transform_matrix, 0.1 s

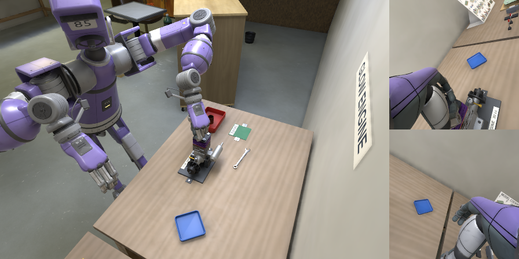R 428 -273 262, 0 0 -100, 100 -1 0, 69, tips 15 5 125, 21 89 125, 4 89 126, -12 89 122. L 479 90 158, 0 1 -100, -88 47 1, 0, tips 18 -36 106, 19 -56 108, 6 -44 65, -10 -42 58. Base. Camera 876 -425 796, -46 58 -68, 79 61 -1
right matrix: 0.006 1.000 -0.004 0.428 1.000 -0.006 0.001 -0.273 0.001 -0.004 -1.000 0.262; gripper: 0.069; thumb: 0.015 0.005 0.125; index: 0.021 0.089 0.125; middle: 0.004 0.089 0.126; ring: -0.012 0.089 0.122
left matrix: -0.469 -0.883 -0.002 0.479 -0.883 0.469 0.009 0.090 -0.007 0.006 -1.000 0.158; gripper: 0.000; thumb: 0.018 -0.036 0.106; index: 0.019 -0.056 0.108; middle: 0.006 -0.044 0.065; ring: -0.010 -0.042 0.058
base: 0.000 0.000 0.000

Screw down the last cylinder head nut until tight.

right matrix: 0.007 1.000 -0.004 0.428 1.000 -0.007 0.000 -0.273 0.000 -0.004 -1.000 0.262; ring: -0.012 0.088 0.122
left matrix: -0.715 -0.699 -0.007 0.479 -0.699 0.715 0.002 0.090 0.003 0.006 -1.000 0.157; thumb: 0.019 -0.045 0.101; index: 0.020 -0.048 0.104; middle: 0.006 -0.045 0.064; ring: -0.010 -0.042 0.057
